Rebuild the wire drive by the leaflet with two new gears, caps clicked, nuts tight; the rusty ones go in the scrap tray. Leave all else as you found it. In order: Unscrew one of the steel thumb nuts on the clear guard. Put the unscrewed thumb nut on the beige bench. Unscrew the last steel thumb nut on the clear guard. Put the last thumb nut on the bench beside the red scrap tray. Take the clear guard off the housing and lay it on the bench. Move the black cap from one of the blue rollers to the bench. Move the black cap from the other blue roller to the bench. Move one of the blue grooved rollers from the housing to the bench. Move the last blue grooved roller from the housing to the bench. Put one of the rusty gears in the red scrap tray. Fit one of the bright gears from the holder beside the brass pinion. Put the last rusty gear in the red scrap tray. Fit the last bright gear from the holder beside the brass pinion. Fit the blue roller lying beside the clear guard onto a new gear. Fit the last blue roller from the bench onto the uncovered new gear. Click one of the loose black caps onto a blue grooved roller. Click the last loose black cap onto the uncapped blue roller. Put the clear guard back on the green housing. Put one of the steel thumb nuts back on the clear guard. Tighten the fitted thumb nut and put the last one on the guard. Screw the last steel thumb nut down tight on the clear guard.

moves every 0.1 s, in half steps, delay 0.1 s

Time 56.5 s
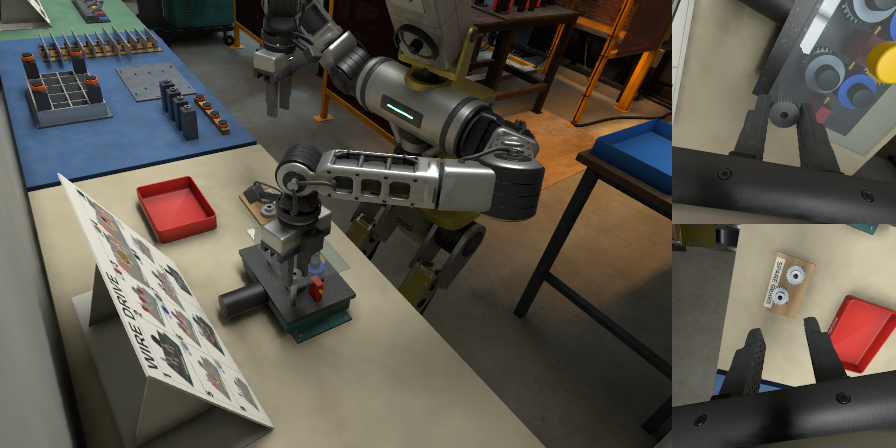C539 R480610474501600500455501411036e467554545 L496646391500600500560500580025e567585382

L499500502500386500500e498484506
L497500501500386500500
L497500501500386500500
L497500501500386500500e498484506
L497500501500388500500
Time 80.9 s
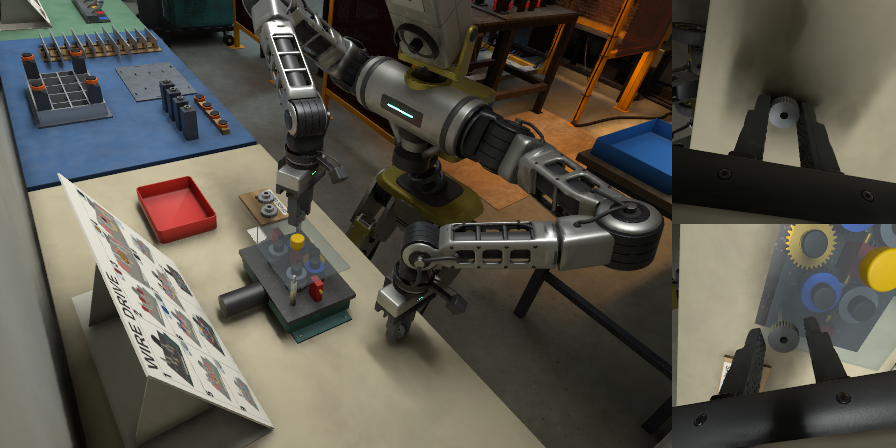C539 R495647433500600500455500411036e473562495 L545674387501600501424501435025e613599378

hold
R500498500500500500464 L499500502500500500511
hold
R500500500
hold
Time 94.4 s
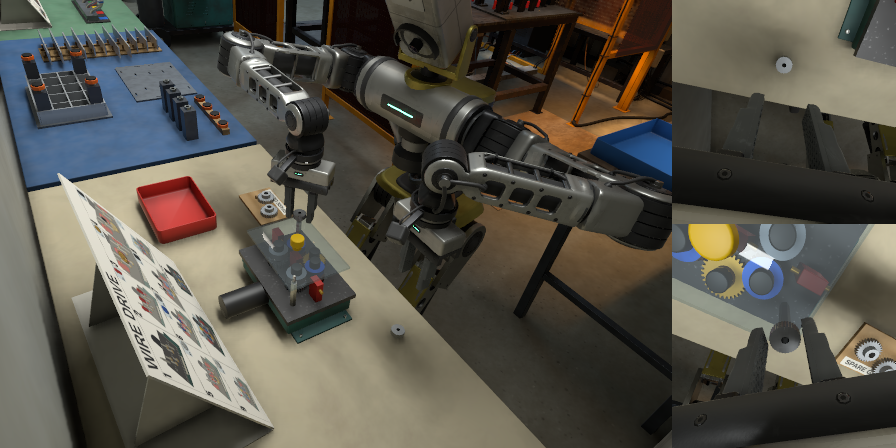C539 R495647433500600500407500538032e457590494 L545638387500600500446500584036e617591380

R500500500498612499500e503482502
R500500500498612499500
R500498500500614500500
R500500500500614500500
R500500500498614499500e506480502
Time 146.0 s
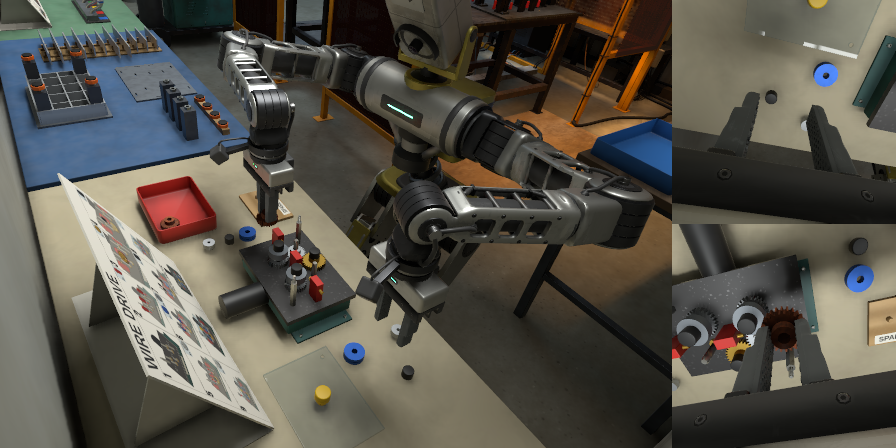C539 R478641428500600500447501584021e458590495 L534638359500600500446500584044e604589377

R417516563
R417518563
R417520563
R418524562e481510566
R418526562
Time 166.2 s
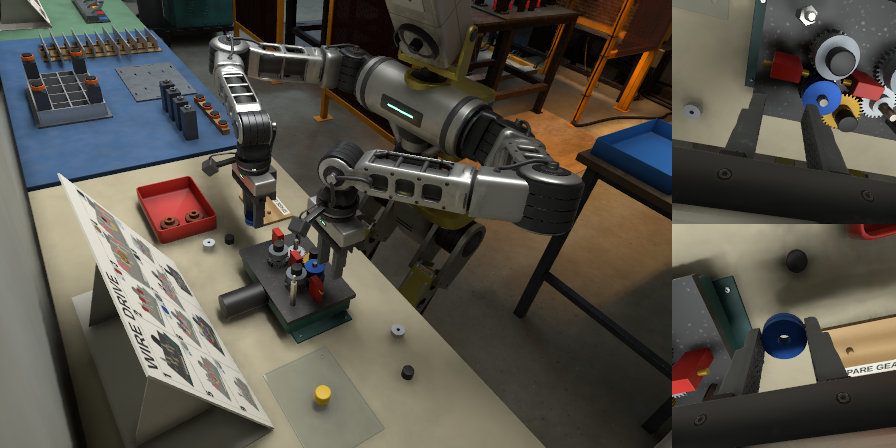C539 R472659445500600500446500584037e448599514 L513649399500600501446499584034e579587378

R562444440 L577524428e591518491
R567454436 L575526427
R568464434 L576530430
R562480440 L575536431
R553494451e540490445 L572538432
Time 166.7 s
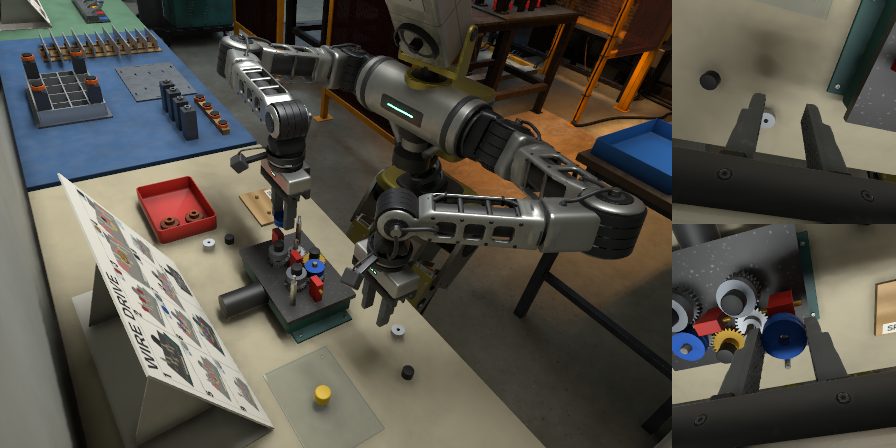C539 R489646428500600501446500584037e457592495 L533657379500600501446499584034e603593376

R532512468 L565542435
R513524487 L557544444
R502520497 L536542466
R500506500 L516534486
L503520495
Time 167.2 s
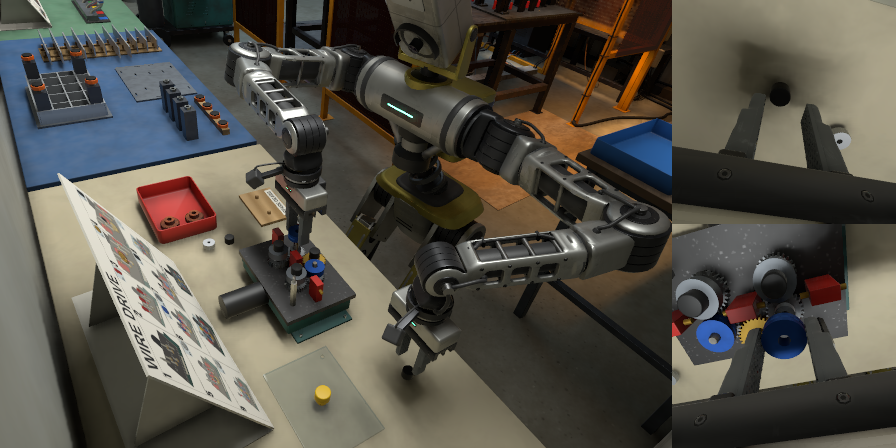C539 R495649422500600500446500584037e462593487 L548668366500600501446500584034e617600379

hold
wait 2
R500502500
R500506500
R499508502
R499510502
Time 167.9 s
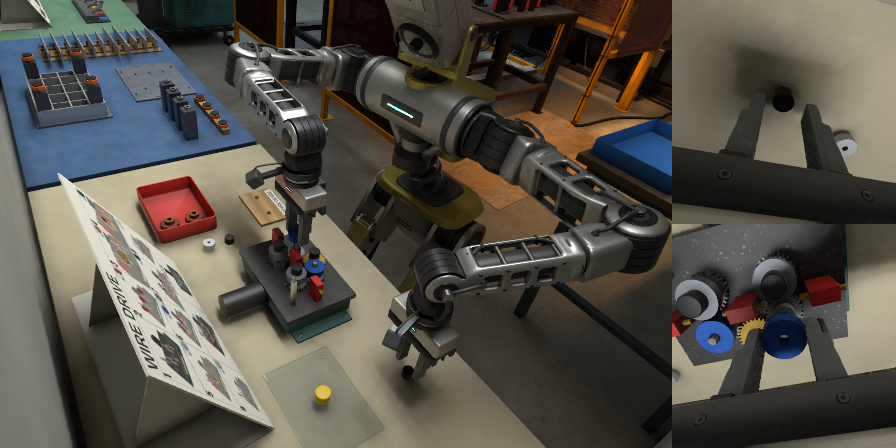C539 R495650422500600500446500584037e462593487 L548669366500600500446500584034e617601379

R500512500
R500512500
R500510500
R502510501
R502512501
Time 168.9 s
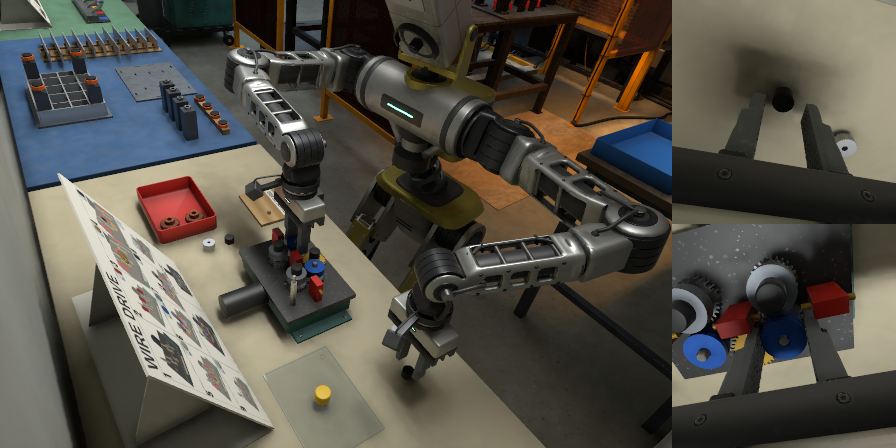C539 R495656422500600500446500584037e462596486 L548669366500600500446500584034e617601379

hold
hold
L501508498
L501518498
L501526498
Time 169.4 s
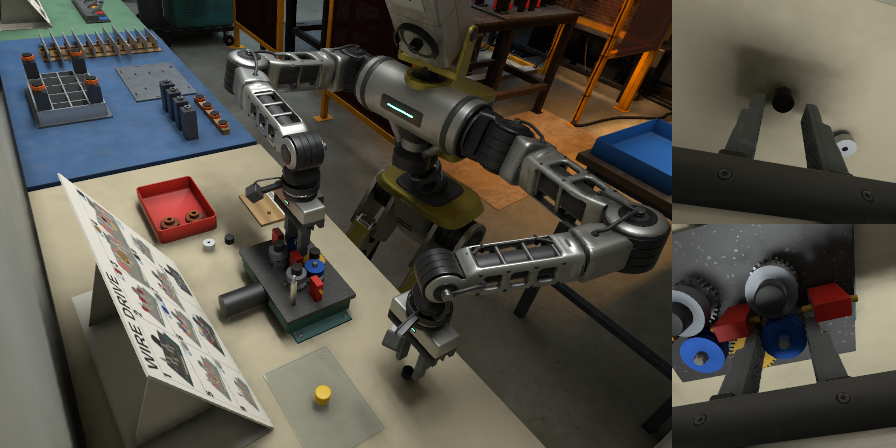C539 R495657422500600500446500584037e462596486 L548670366500600500446500584034e617601379

L502526501
L500518500499500502500e496496500
Le500496500
L499500502
hold
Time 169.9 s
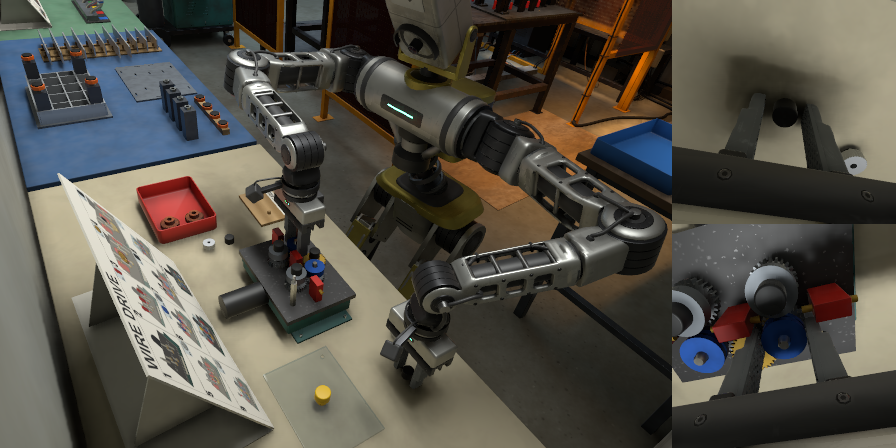C539 R495657422500600500446500584037e462596486 L548675365500600500446500584034e616601378

L500500500
R502500501500502500510 L500500500500500500466
R502500501500502500507
R500500500500500500500
hold
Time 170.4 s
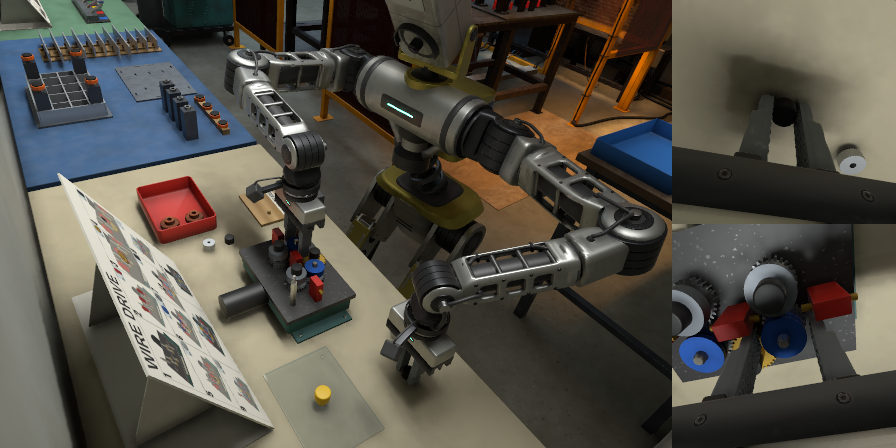C539 R495657423500600500447500585044e462596486 L548675366500600500446500584020e616601378

R498494499 L500496500
R500472500 L500484500
R496450502500500500490 L495470504
R481448511 L478452519
R462462523 L459440538
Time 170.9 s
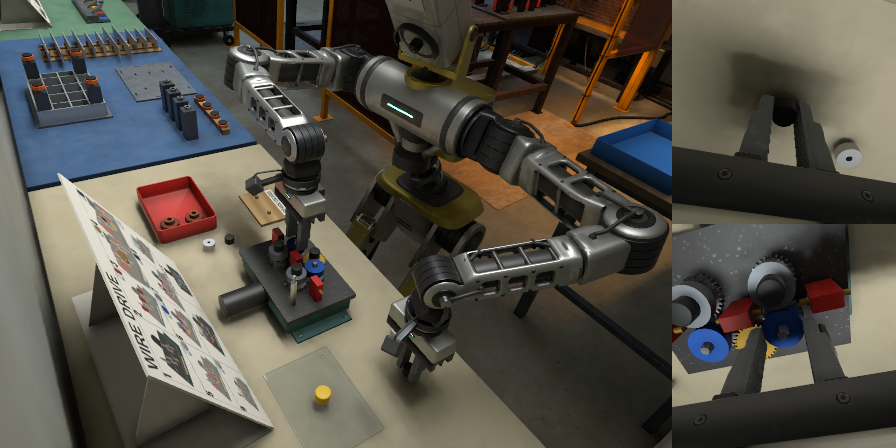C539 R495652423500600500447500585034e462594487 L547672366500600500446500584020e617601378

R436486537 L444438554
R421508547 L437444562e443468490
R416526551 L432450566e432462492
R416534551 L428454568e425464495
R419544548 L427458570e420468499
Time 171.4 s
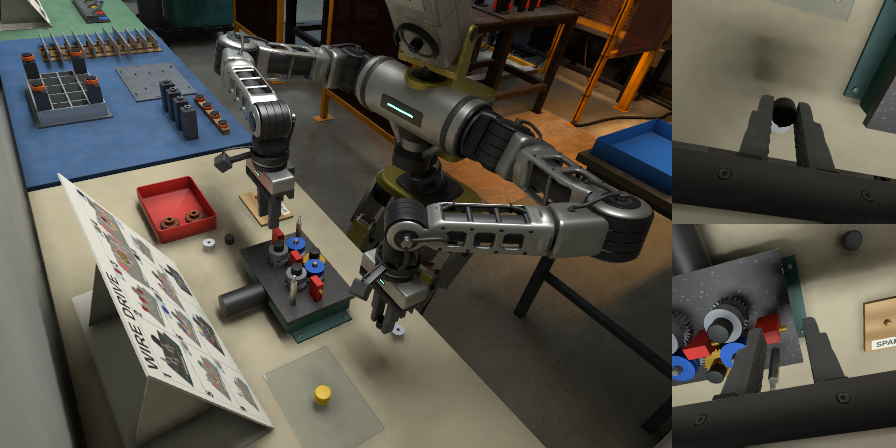C539 R478649433500600500447500585034e453594500 L533657380500600500446500584020e604593376

R424552544 L427462570e417470504
R433560538 L426468571e414474509
R445564531 L426472571e412476515
R467556519 L432482566e419480519
R487542509 L443494556e430488520
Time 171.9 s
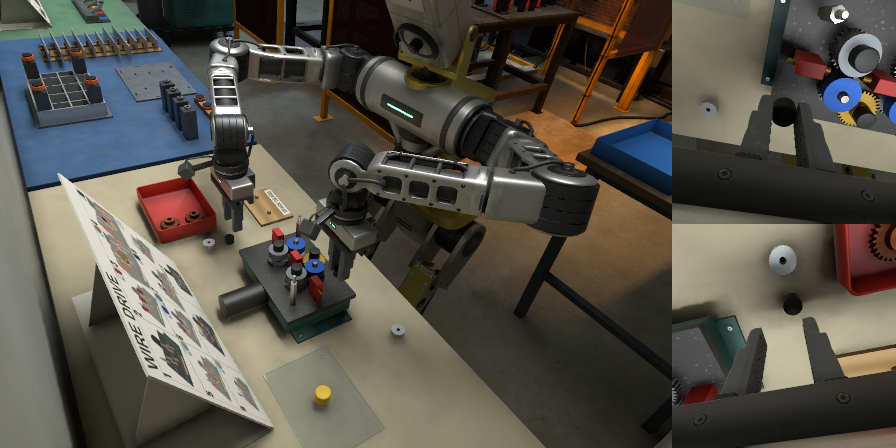C539 R459664444500600500447500585034e447601514 L513647399500600500446500584020e581586378

R499522502 L463510536
L483522515
R501500498 L496518502
hold
hold
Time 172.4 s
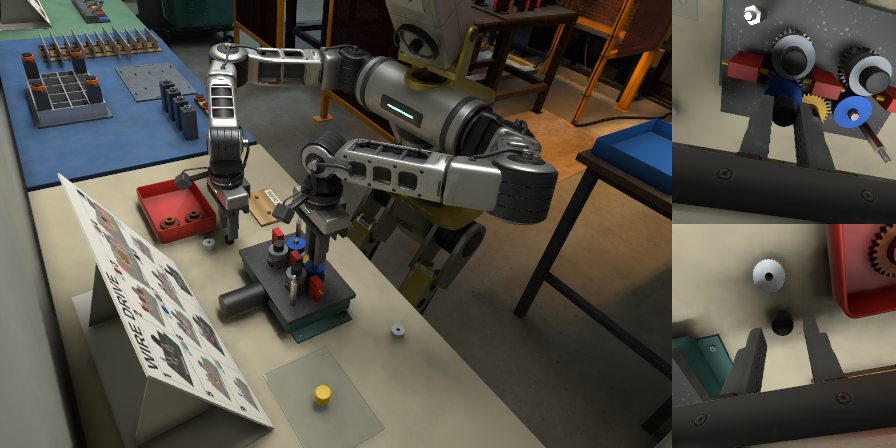C539 R457670445500600500447500585034e447604515 L504649407500600500446500584020e571585380

R500500500
L500500500
L500504500
L500508500
L500514500
L500520500
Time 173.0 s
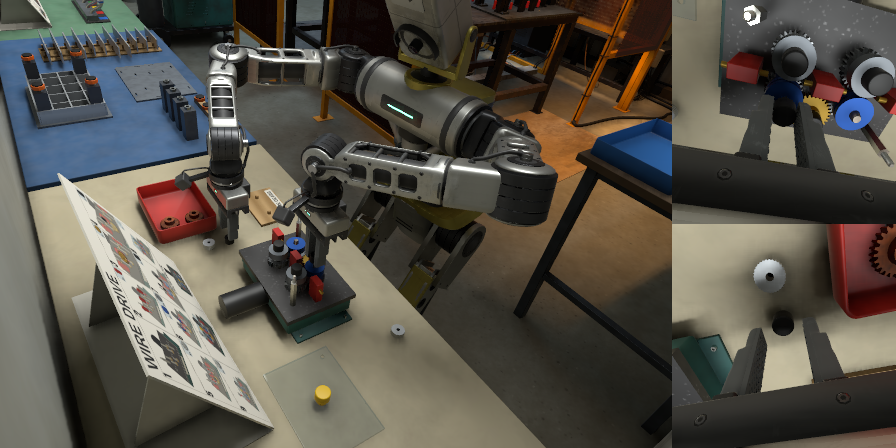C539 R457670445500600500447500585034e447604515 L504650407500600500446500584020e571586380

L500522500
L500520500
L500514500
hold
hold
R498510499 L502512501
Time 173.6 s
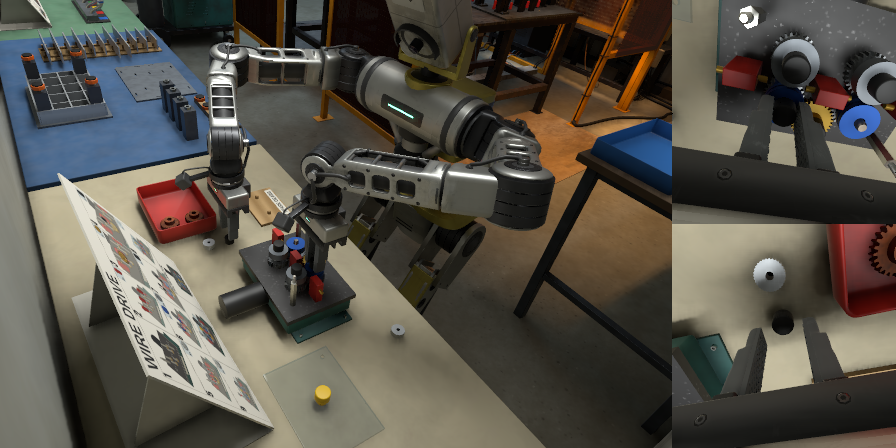C539 R458669445500600500447500585034e447604515 L504653407500600500446500584020e570587380

R499518497
R499526497
R500526500
R500518500
R500508500
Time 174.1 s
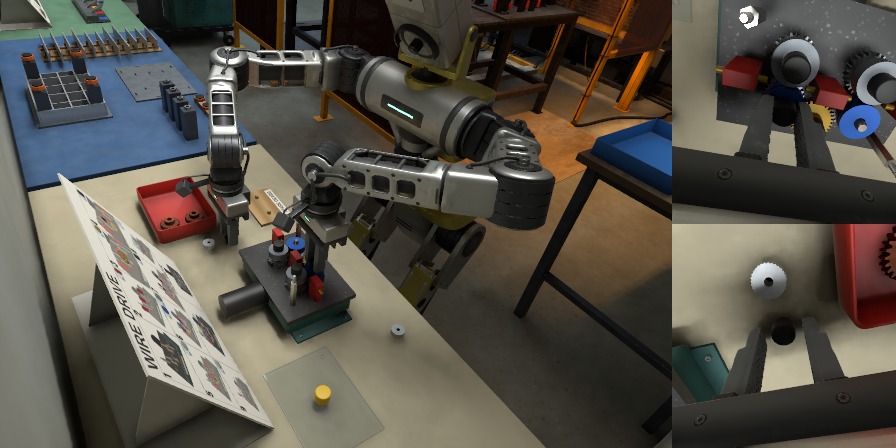C539 R457674445500600500447500585034e447606515 L504653407499600500446500584020e570587380

hold
hold
R498502499500500500466 L502512501501500498511
hold
hold
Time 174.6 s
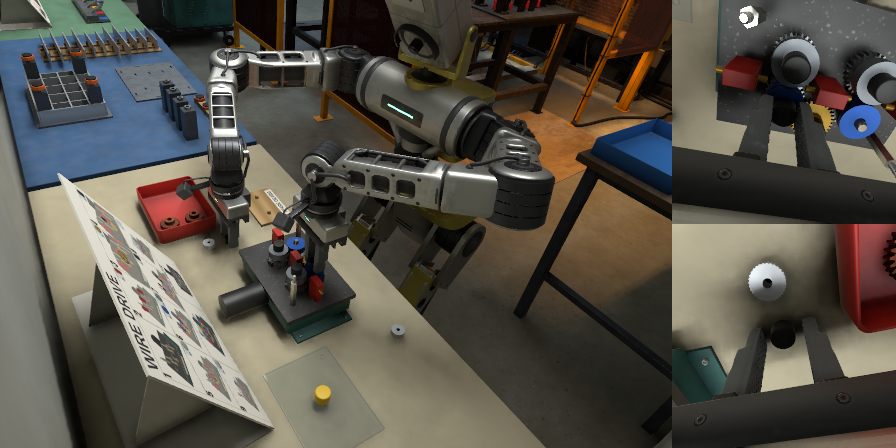C539 R457675445500600500447500585034e447607515 L504654407500600500446500584031e570588380

hold
R501496498 L500504500
R504484498 L500484500
R508466495 L499462497500500500509
R519444489 L500458481
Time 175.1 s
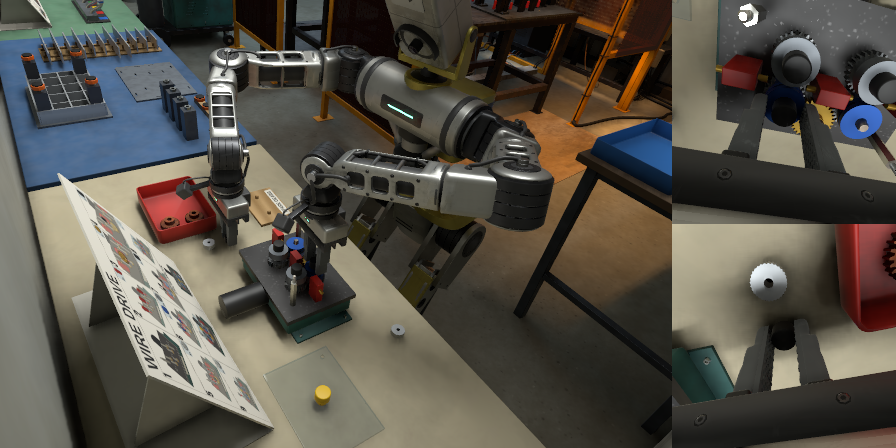C539 R458674444500600500447500585020e447606515 L504653407500600500446500584031e570587380

R536428480e507458478 L504472460e521488497
R553426470 L508492432e529498492
R564430463 L510506409
R573440456 L512516399
R577448454 L512520399
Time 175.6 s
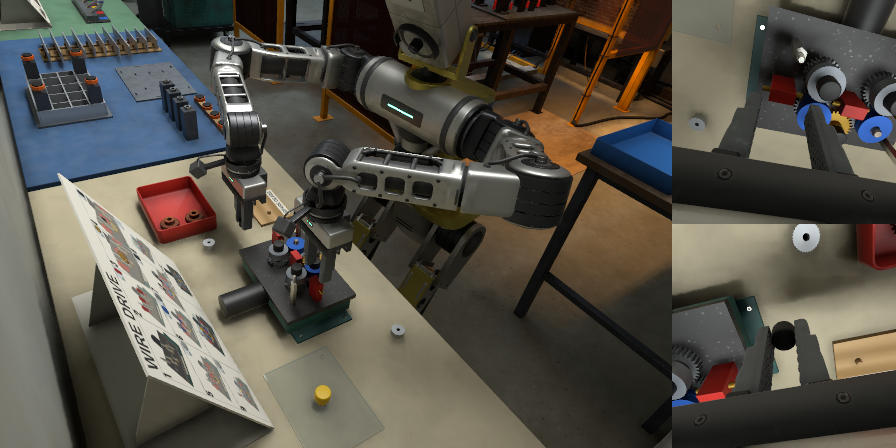C539 R468657438500600500447500585020e450597508 L506647393500600500446500584040e576586379

R581458452 L511524400
R582466453 L511528400
R576480456 L510532402e505518496
R564496463 L511536405e497516498
R540514478 L510540414
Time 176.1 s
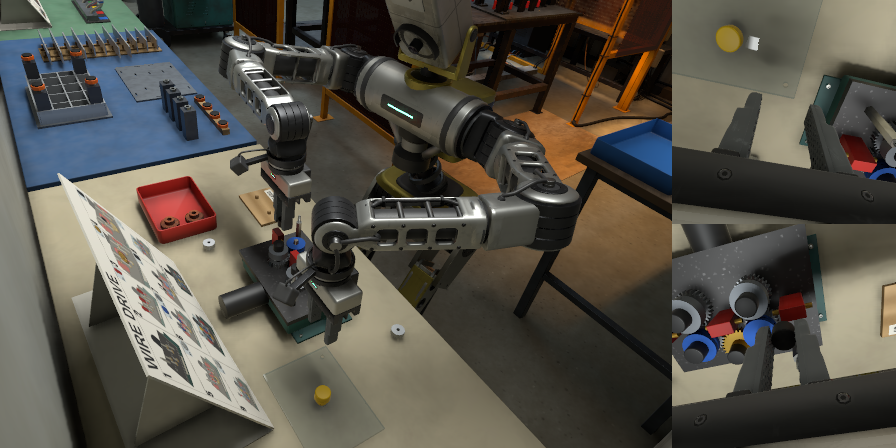C539 R489646426499600500447499585020e459591491 L509654367500600500446500584040e580592376

R516524489 L507542426
R502518497 L503540454
L500534481
L500518496
L500506500
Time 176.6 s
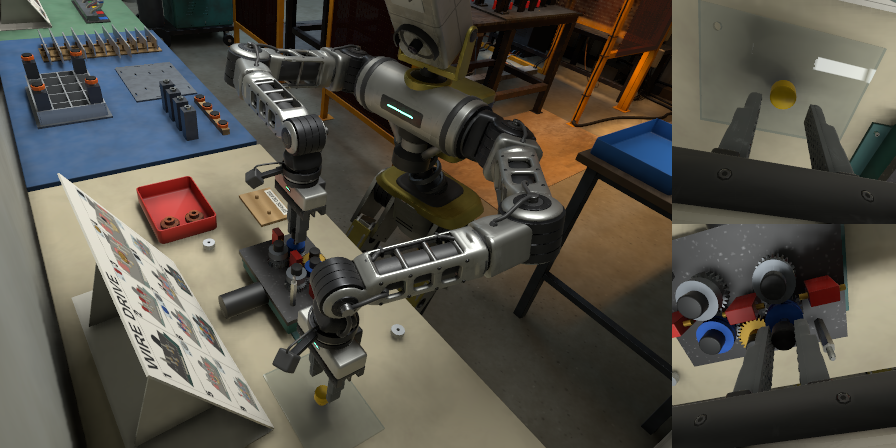C539 R495649422500600500447500585020e462593487 L511664351500600500446500584040e577598376

L500500500
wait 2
R502504501
R502508501
R500516500
R500520500
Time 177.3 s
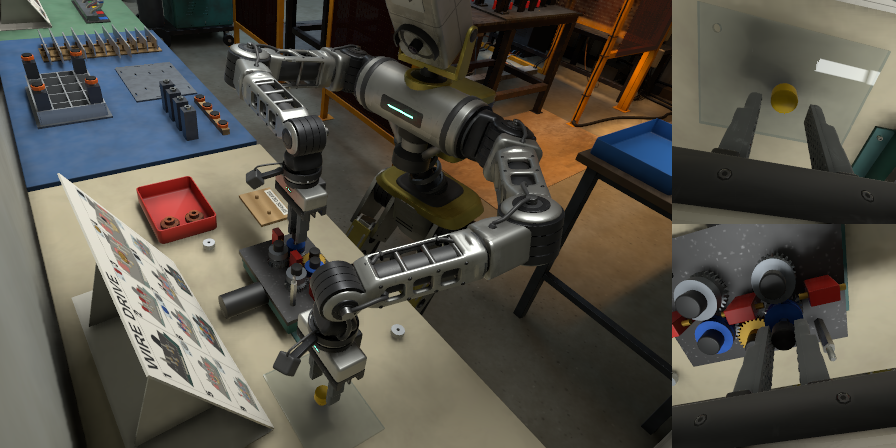C539 R495650423500600500447500585020e462593487 L511665351500600500446500584040e578599376

R500522500
R500522500
R500514500
R502512501
hold
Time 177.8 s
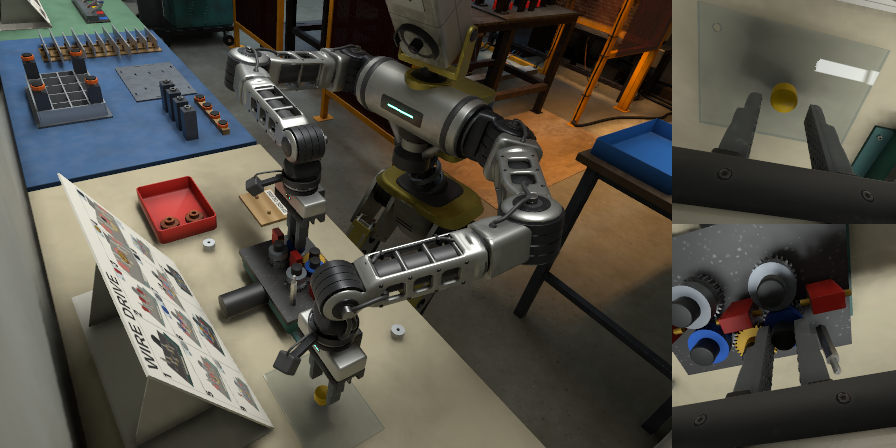C539 R495654422500600500447500585020e462595486 L511665351500600500446500584040e578599376

hold
L500510500
L500520500
L500530500500498500500
L498536499
L498526499
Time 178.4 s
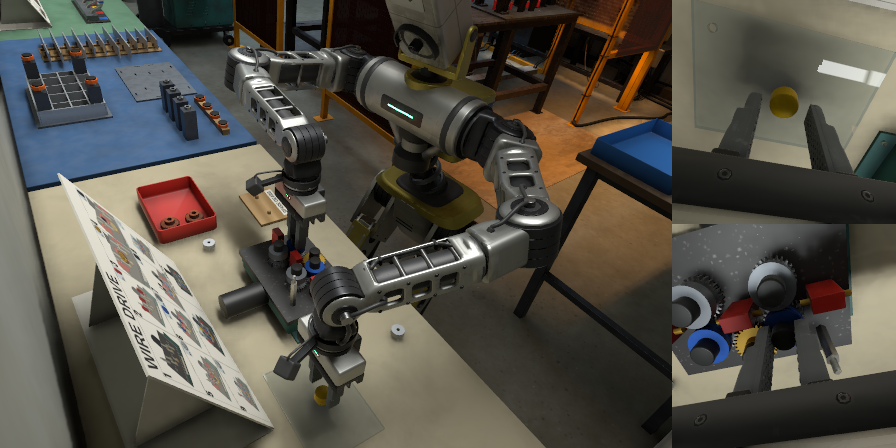C539 R495654422499600500447500585020e462595487 L511669351500600500446500584040e577600376

L500512500
hold
L501502498
R502512501501500498511 L499500497500500500460
hold
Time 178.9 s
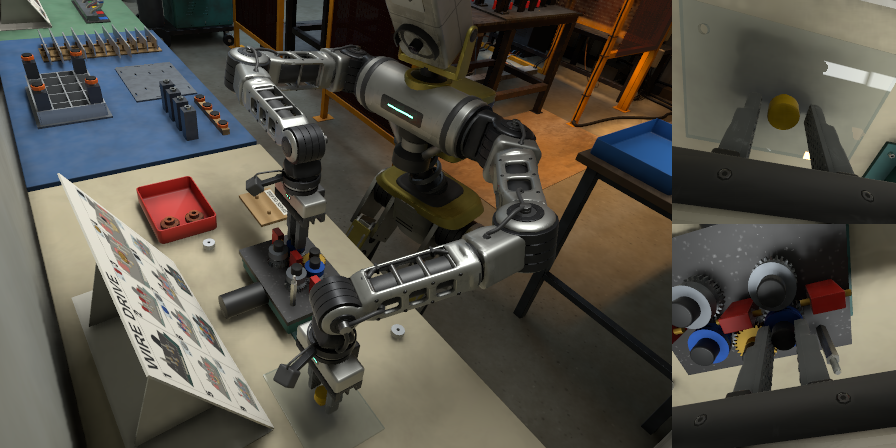C539 R495654422499600500447500585020e462595487 L511672351500600500445500584040e577602376

hold
L500500500
R500504500 L500498500
R500484500 L500484500
R496460502500500500508 L500464500
R476456508 L498434503e503464502
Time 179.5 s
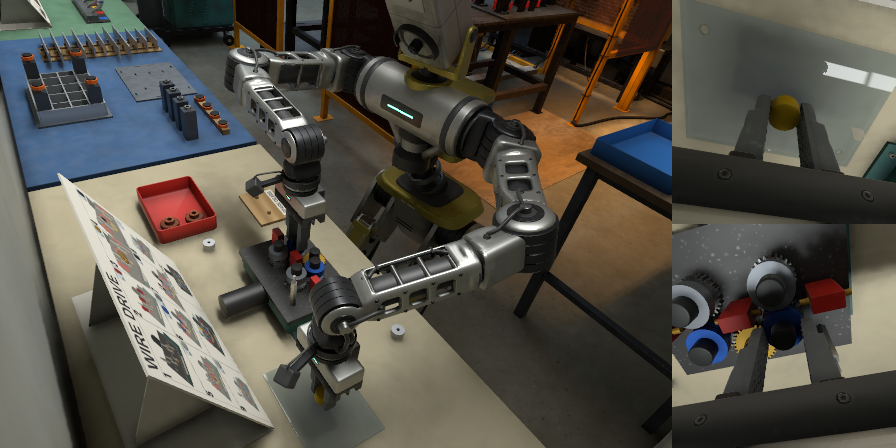C539 R495653423500600500447500585031e462595487 L511671351500600500445500584025e577602376

R452474517 L498410511
R423496524 L491400530
R404512531 L487406551
R398526534 L481418571
R399532535e470514554 L480432584e494460510
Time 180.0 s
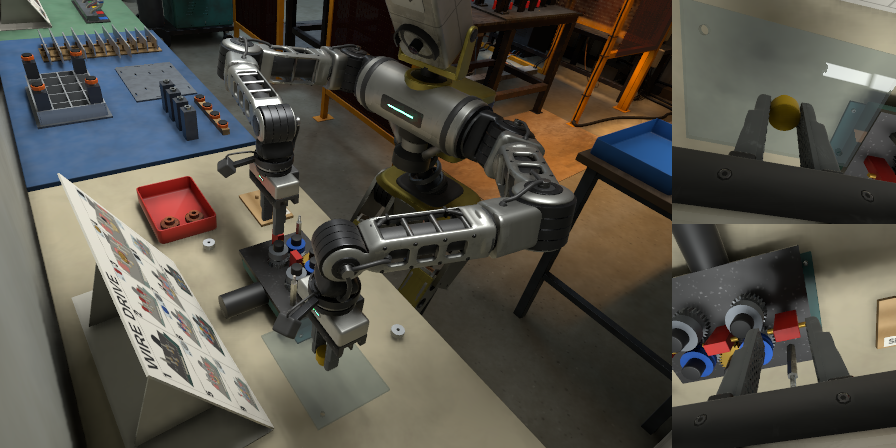C539 R480648427500600500447500585038e456594496 L510649357500600499445500584025e579592377

R402540535 L479444593e488462511
R404544531 L477454599e483468513
R412556530 L472466603e474474514
R426562524 L473474606e469478516
R453558515 L473482606e465480518
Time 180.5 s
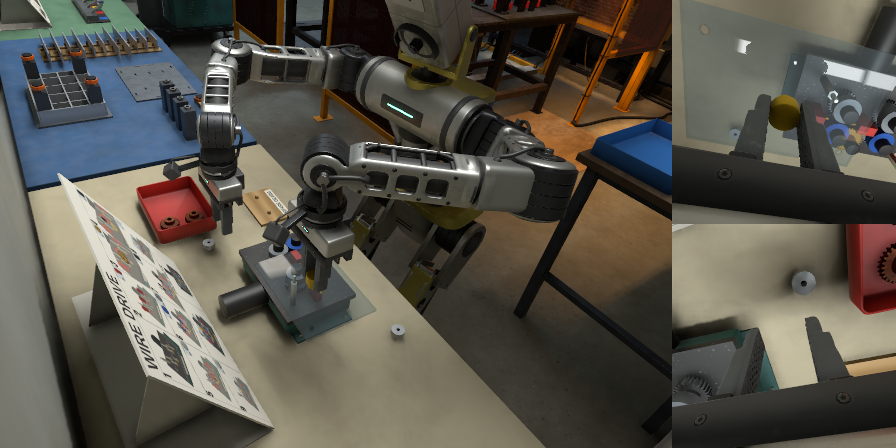C539 R454660436501600500447500585038e450599508 L503635382500600499445501584025e575582380

R480546506 L473492606502502501500e458482521
R496526502 L474508600e457490520
L479522589e458498518
L488534556e469506511
L494536525
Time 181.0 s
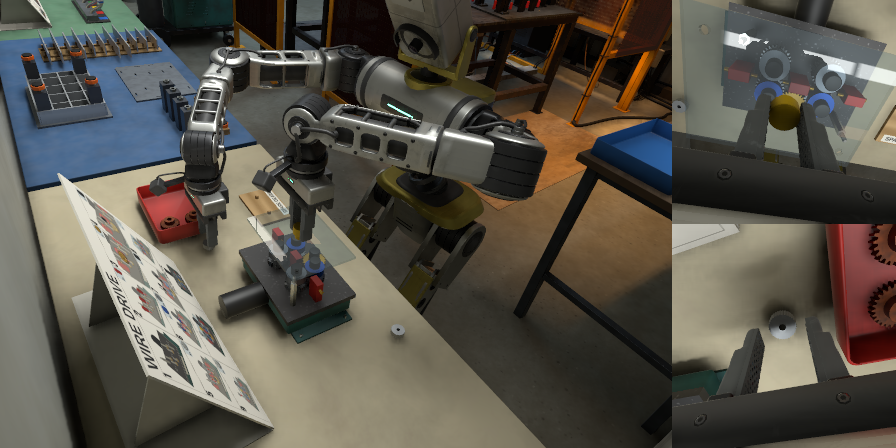C539 R448669439500600500447500585038e449604510 L496635409500600500446500584025e564579385

L497524505
L500508500
hold
hold
hold
L500502500
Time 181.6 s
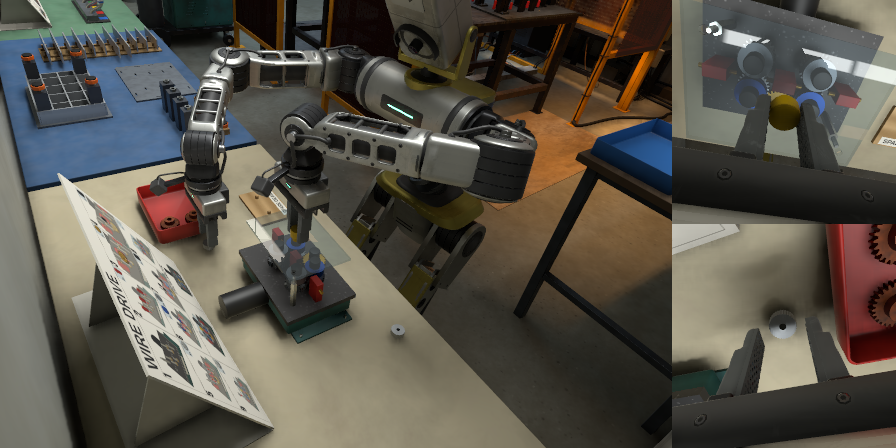C539 R448669438500600500447500585038e449604510 L495640412500600500446500584025e562581385

L502506501
L502510501
L500512500
L500512500
L500510500
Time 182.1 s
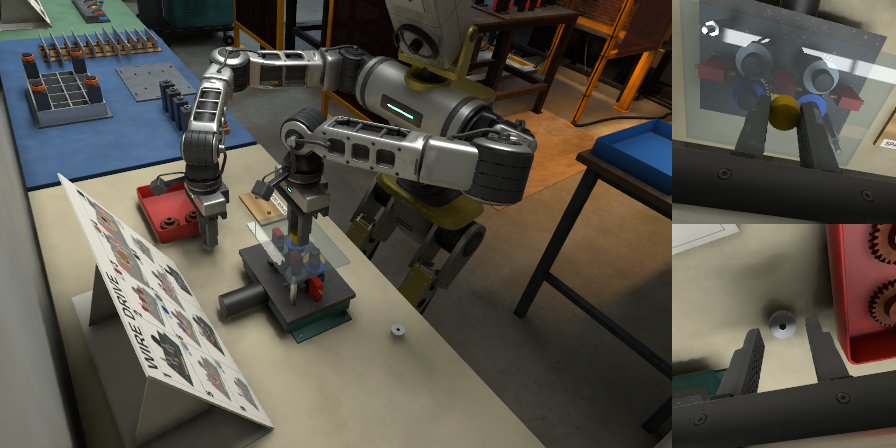C539 R448669438500600500447500585038e449604510 L496643412500600500446500584025e562581385

L501510498
L501510498
L500510500
L500510500
hold
